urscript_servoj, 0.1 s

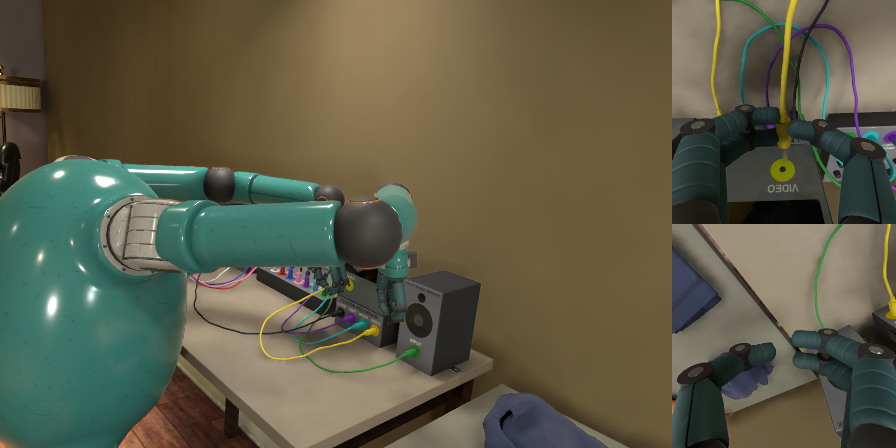R joints 83 86 -68 108 94 -87 -17, 442 -357 168, 10 -6 -99, 52 86 -1, 14, tips 0 -16 129, 12 15 131, -12 15 131. L joints 98 14 -72 62 83 -89 -27, 512 -82 117, 11 2 -99, 7 100 2, 5, tips 0 12 128, 12 -11 130, -12 -11 130. Torso joints 485. Base. Camera -285 -966 554, 66 72 -22, 75 -65 9
servoj([1.4401, 1.4989, -1.1890, 1.8900, 1.6407, -1.5115, -0.2997]) # right
rq_move(227) # right
set_thumb([0.000, -0.016, 0.129]) # right
set_index([0.012, 0.015, 0.131]) # right
set_middle([-0.012, 0.015, 0.131]) # right
servoj([1.7068, 0.2492, -1.2486, 1.0872, 1.4412, -1.5591, -0.4706]) # left
rq_move(244) # left
set_thumb([0.000, 0.012, 0.128]) # left
set_index([0.012, -0.011, 0.130]) # left
set_middle([-0.012, -0.011, 0.130]) # left
set_torso([0.485])
set_base([0.000, 0.000, 0.0000])

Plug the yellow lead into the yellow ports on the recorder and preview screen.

rq_move(226) # right
set_thumb([0.000, -0.016, 0.130]) # right
set_middle([-0.012, 0.016, 0.130]) # right
servoj([1.7058, 0.2495, -1.2466, 1.0843, 1.4413, -1.5555, -0.4777]) # left
rq_move(255) # left
set_thumb([0.000, -0.004, 0.117]) # left
set_index([0.012, 0.002, 0.123]) # left
set_middle([-0.012, 0.004, 0.122]) # left
